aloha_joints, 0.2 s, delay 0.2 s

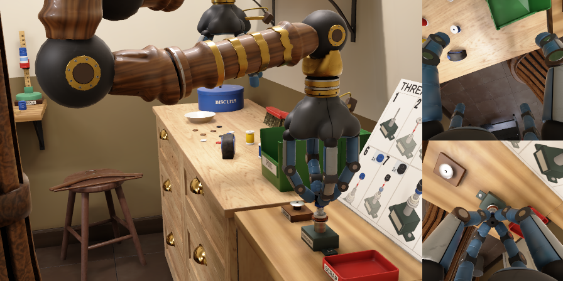R joints 18 -11 -5 110 -1 -99 110, 445 -316 102, 0 0 -100, -54 -84 0, 18, tips 0 -19 180, 19 0 179, 1 19 179, -19 0 179. L joints -73 41 88 107 -43 -104 63, 586 131 259, 0 0 -100, 0 -100 0, 195, tips 0 110 179, 110 0 179, 0 -110 179, -110 0 179. Torso joints 631. Camera -255 -940 444, 57 78 -25, 80 -60 -4
[-1.270, 0.720, 1.537, 1.865, -0.747, -1.811, 1.096, 1.00, 0.000, 0.110, 0.179, 0.110, 0.000, 0.179, 0.000, -0.110, 0.179, -0.110, 0.000, 0.179, 0.314, -0.192, -0.093, 1.920, -0.017, -1.729, 1.916, 0.09, 0.000, -0.019, 0.180, 0.019, 0.000, 0.179, 0.001, 0.019, 0.179, -0.019, 0.000, 0.179, 0.631]

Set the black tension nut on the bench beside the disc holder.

[-1.270, 0.720, 1.537, 1.865, -0.747, -1.811, 1.096, 1.00, 0.000, 0.110, 0.179, 0.110, 0.000, 0.179, 0.000, -0.110, 0.179, -0.110, 0.000, 0.179, 0.219, -0.192, -0.015, 1.921, -0.002, -1.723, 1.141, 0.02, 0.000, -0.006, 0.173, 0.004, 0.000, 0.170, 0.000, 0.001, 0.170, -0.002, -0.001, 0.169, 0.631]
